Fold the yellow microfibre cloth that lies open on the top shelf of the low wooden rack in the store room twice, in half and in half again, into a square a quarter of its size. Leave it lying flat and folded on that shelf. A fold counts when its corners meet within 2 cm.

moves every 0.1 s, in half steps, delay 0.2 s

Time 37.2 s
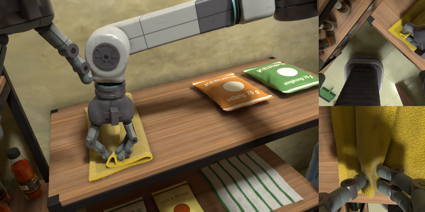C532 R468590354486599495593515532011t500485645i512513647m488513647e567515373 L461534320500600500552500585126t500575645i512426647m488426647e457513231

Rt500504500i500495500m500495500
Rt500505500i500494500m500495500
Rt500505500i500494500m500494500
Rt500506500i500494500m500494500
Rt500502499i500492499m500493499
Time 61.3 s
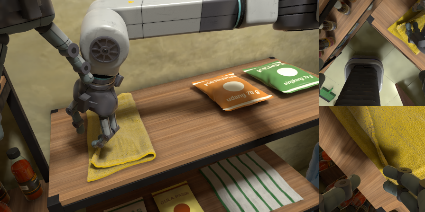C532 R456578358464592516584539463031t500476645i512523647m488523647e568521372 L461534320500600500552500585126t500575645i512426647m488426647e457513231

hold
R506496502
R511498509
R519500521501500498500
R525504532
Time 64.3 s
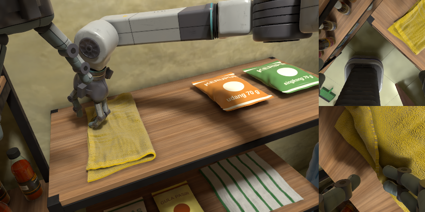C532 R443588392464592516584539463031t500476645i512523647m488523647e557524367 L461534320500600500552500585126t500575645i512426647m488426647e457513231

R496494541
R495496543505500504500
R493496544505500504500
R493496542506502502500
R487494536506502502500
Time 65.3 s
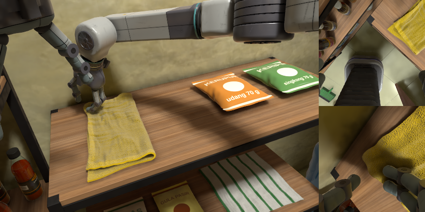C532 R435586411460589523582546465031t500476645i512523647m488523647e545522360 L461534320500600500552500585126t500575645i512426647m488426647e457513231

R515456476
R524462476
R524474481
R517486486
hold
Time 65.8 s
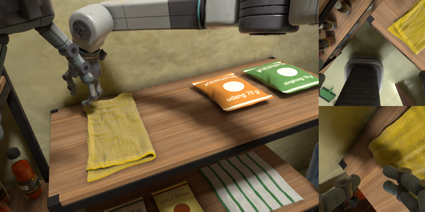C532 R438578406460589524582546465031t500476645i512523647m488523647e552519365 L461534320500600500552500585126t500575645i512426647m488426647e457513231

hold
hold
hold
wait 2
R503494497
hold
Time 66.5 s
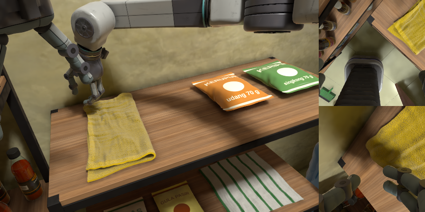C532 R439578406460589523582546465031t500476645i512523647m488523647e553519366 L461534320500600500552500585126t500575645i512426647m488426647e457513231

R503494497
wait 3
R502496491501496498500
R505496485501492493500
R509496474499484486500
R513494461497478482500
R516496453499476480500
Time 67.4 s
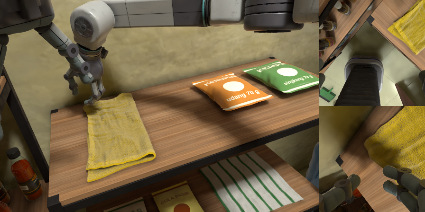C532 R440578403463591521586541470031t500476645i512523647m488523647e552519366 L461534320500600500552500585126t500575645i512426647m488426647e457513231

R516496448500474479500
R517498441498474477500
R517498438498474477500
R516500435497474479500
R518498433497474479500
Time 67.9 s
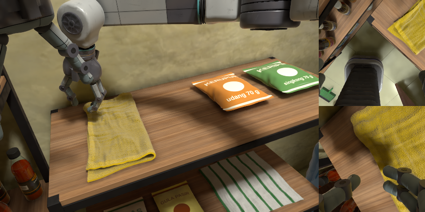C532 R444578389478597513597524491031t500476645i512523647m488523647e550517365 L461534320500600500552500585126t500575645i512426647m488426647e457513231

R520500430498474477500
R519502426498474477500
R518506423495476478500
R519512419494476479500
R520516425494478482500
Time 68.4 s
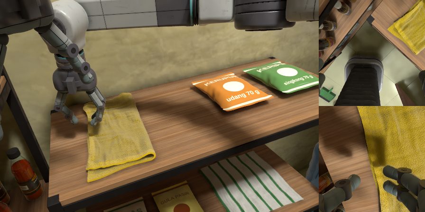C532 R449580371495600507599504514031t500476645i512523647m488523647e546517362 L461534320500600500552500585126t500575645i512426647m488426647e457513231

R517518431495480485500
R513514451496488489500
R509508465498492493500
R504502483
hold
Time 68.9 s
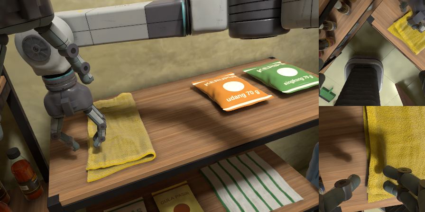C532 R453584356506600503596494528031t500476645i512523647m488523647e543519360 L461534320500600500552500585126t500575645i512426647m488426647e457513231

hold
hold
R507512501
R510526503498502499500
R510532503
R506524500
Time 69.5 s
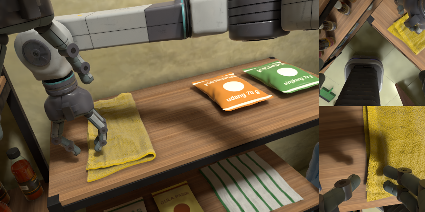C532 R454587356507600502596493528031t500476645i512523647m488523647e544521360 L461534320500600500552500585126t500575645i512426647m488426647e457513231

R503514497
R503502497
hold
hold
R503498497t500503500i500497500m500497500
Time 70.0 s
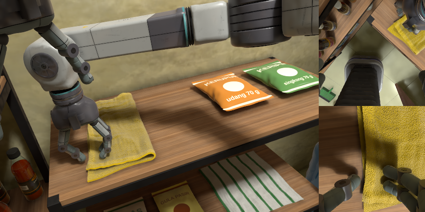C532 R454591357507600502596493528031t500476645i512523647m488523647e544522359 L461534320500600500552500585126t500575645i512426647m488426647e457513231

R504500498t500505500i500495500m500495500
R504498498t500505500i500495500m500495500
R506496500t500505500i500495500m500495500
Rt500505500i500495500m500495500
R504498498t500505500i500495500m500495500
R505498497t500505500i500495500m500495500
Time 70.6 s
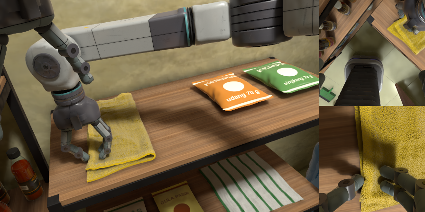C532 R455591357507600502596493528019t500482645i512518647m488517647e545523360 L461534320500600500552500585126t500575645i512426647m488426647e457513231

R507496498t500505500i500494500m500495500
R506496500t500505500i500494500m500495500
R506496500t500505500i500494500m500495500
R506498500t500505500i500494500m500494500
R506498500t500505500i500494500m500494500
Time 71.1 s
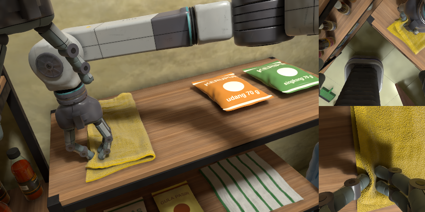C532 R456591357507600502596493528004t500489646i512510647m488511647e546523361 L461534320500600500552500585126t500575645i512426647m488426647e457513231

R504498498t500506499i500493499m500493499
R504496498t500502499i500492499m500492499
R507498498t500504498i500495498m500496498
R507498498t500513494i500490495m500490495
Rt500522489i500484492m500485492
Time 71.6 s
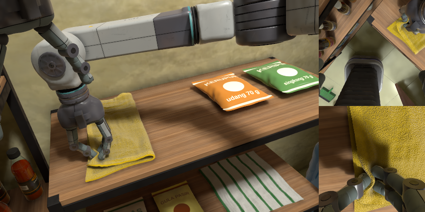C532 R457591358507600502596493528000t500489647i512506648m488507648e547523361 L461534320500600500552500585126t500575645i512426647m488426647e457513231

Rt500527485i500480489m500481490
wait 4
R500498497
hold
hold
hold
R503494497
R503488497
R504484493
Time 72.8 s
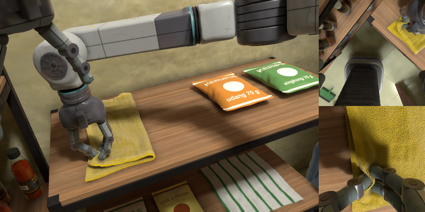C532 R458592358507600502596493528000t500491646i512505647m488506647e548523362 L461534320500600500552500585126t500575645i512426647m488426647e457513231

R506484487496500502500
R507486480493500502500
R508492478490500502500
R507496480
R506498487494500500500
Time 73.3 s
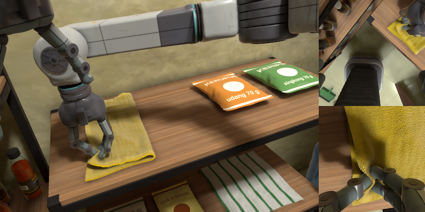C532 R459589355506600499596495528000t500491646i512505647m488506647e550523363 L461534320500600500552500585126t500575645i512426647m488426647e457513231

hold
R501498496500500500500
hold
hold
R501496498t500525486i500481490
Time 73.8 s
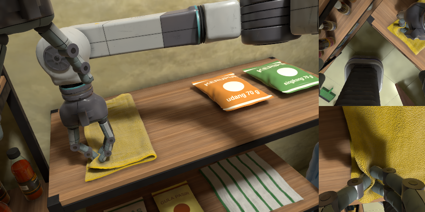C532 R459589353505600496596496528000t500491646i512505647m488506647e550523363 L461534320500600500552500585126t500575645i512426647m488426647e457513231

Rt500516491i500490494m500490494
Rt500499497i500506498m500505498
Rt500486499i500516499m500516499
Rt500484500i500518500m500517500
Rt500486501i500515501m500514501
Rt500495501i500506501m500506501
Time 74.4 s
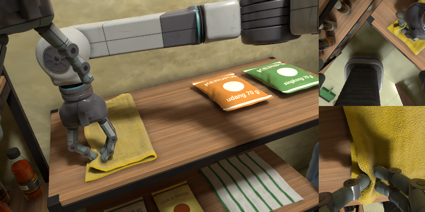C532 R459589353505600496596496528020t500481645i512517646m488517646e550523363 L461534320500600500552500585126t500575645i512426647m488426647e457513231

Rt500499500i500501500
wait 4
R503492497
R503476497
R500458497500502500500
R501460498502514501500
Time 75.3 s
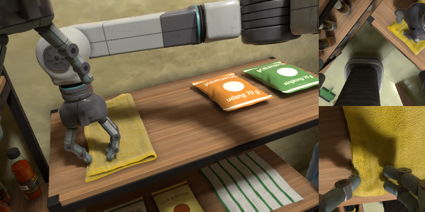C532 R460588353505600496596496528031t500476645i512523647m488524647e550523363 L461534320500600500552500585126t500575645i512426647m488426647e457513231

R504474498500526503500
R507488501500534503500
R509492502500536503500
R511492502502536501500
R513492503500536503500
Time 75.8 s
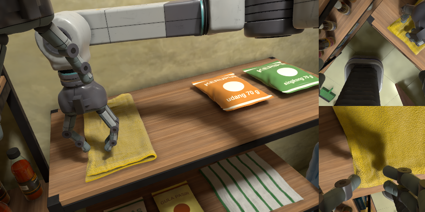C532 R460582354502600495600498506031t500476645i512523647m488524647e553521365 L461534320500600500552500585126t500575645i512426647m488426647e457513231

R514494502502536504500
R514496502502536504500
R513496500500536503500
R511496502502534501500
R511496502500536500500
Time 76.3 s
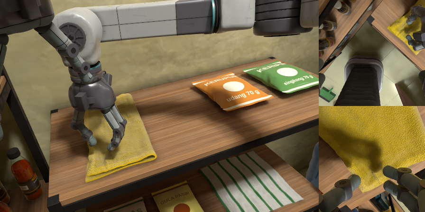C532 R464581355498600496596501473031t500476645i512523647m488524647e558522368 L461534320500600500552500585126t500575645i512426647m488426647e457513231

R510496501500536500500
R508498499500536500500
R508498499500536500500
R508498499499536502500
R510498498499536502500
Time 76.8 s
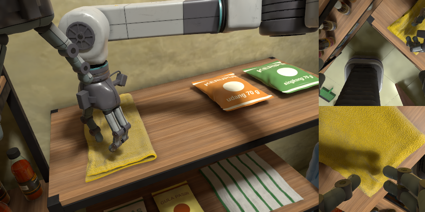C532 R466581356497600497583501444031t500476645i512523647m488524647e561522369 L461534320500600500552500585126t500575645i512426647m488426647e457513231

R510498498498536499500
R508498499498536499500
R508498499500536500500
R508500497500534500500
R508500497500536500500
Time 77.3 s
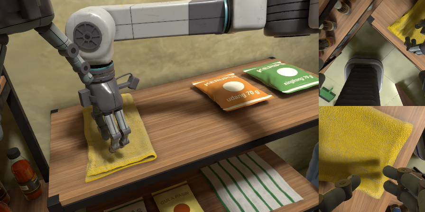C532 R468582356495600497560500420031t500476645i512523647m488524647e564523370 L461534320500600500552500585126t500575645i512426647m488426647e457513231

R508500497498534499500
R508500497498532499500
R507500495500528500500
R505500497500520500500
R503498497500512500500
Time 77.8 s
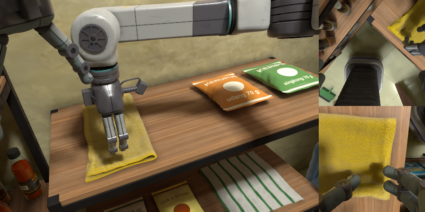C532 R470583356495600498533500406031t500476645i512523647m488524647e566524370 L461534320500600500552500585126t500575645i512426647m488426647e457513231

hold
hold
R502518501
R502538504
R502544504500498500500
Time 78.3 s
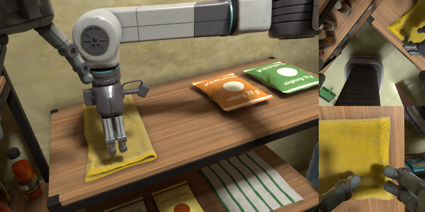C532 R470584356495600498528499404031t500476645i512523647m488524647e566525370 L461534320500600500552500585126t500575645i512426647m488426647e457513231

R500532503
R500518500
hold
Rm500499500
hold
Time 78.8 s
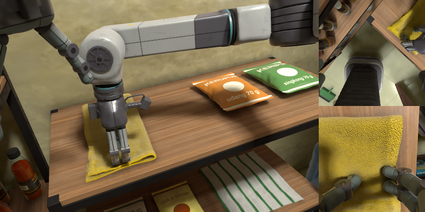C532 R470592357495600498529499404030t500476645i512523646m488524647e566528370 L461534320500600500552500585126t500575645i512426647m488426647e457513231

Rt500502500i500498500m500497500
R501500498t500505500i500496500m500495500
R500502500m500495500
R500502503t500505500i500496500m500495500
R500502503t500505500i500496500m500495500
R500502503t500505500i500496500m500495500
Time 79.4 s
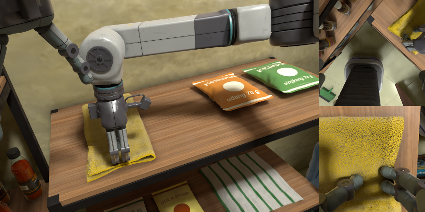C532 R470592358495600498529499404022t500480645i512519646m488519647e566528370 L461534320500600500552500585126t500575645i512426647m488426647e457513231

R499502502t500505500i500496501m500494500
R499502502t500505500i500496501m500494500
R500502503t500505500i500496500m500494500
Rt500505500i500495500m500494500
R500504503t500506500i500495500m500494500
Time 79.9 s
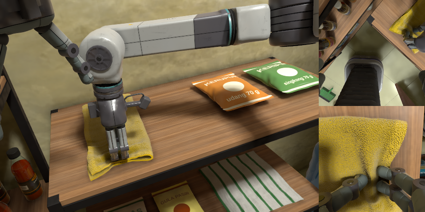C532 R469592359495600498529499404010t500486646i512514647m488512647e566528369 L461534320500600500552500585126t500575645i512426647m488426647e457513231

R500502503t500506500i500495500m500493499
R500502503i500494500m500492499
R500504503t500506497i500496498m500493497
R500504503t500515493i500488495m500486494
R500504503t500523488i500482492m500480490
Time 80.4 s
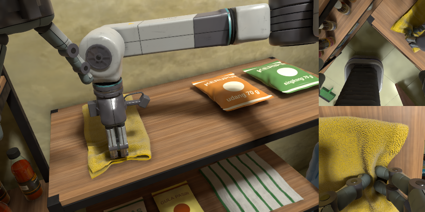C532 R469592360495600498529499404004t500490647i512512648m488509648e566527369 L461534320500600500552500585126t500575645i512426647m488426647e457513231

R500502503t500525486i500481491m500478489
R500502503i500482492
hold
hold
hold
